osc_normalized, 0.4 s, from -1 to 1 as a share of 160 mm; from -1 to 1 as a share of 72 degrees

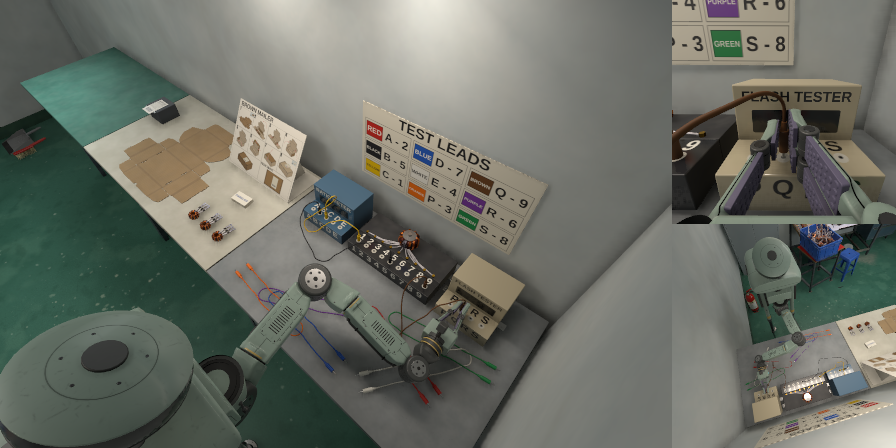R 860 -290 95, 100 1 0, 1 -100 0, 10. Base. Camera 262 -396 1122, 44 46 -77, 69 -73 -4

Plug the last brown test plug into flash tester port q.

[0.001, 0.002, -0.060, 0.000, 0.000, 0.000, 1.00, 0.000, 0.000, 0.000]
